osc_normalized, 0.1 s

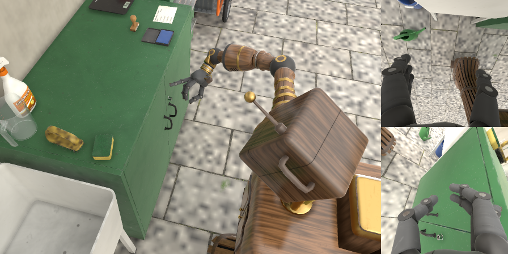R 464 -555 828, 36 77 -53, 71 14 69, 23, tips 0 -22 144, 23 18 146, 0 18 146, -23 100 131. L 435 370 971, 0 0 -100, 0 -100 0, 126, tips 0 76 145, 23 -74 147, 0 -74 147, -23 -74 147. Camera 256 346 1910, 12 -56 -82, -97 -24 2

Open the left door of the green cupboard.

[0.010, -0.005, -0.065, 0.079, -0.004, -0.095, 0.53, 0.000, 0.000, 0.000, 0.000, 0.000, 0.000, 0.000, 0.000, 0.000, 0.000, 0.000, 0.000, 0.000, 0.000, 0.000, 0.000, 0.000, 0.000, -1.00, 0.000, 0.000, 0.000, 0.000, 0.000, 0.000, 0.000, 0.000, 0.000, 0.000, 0.000, 0.000]
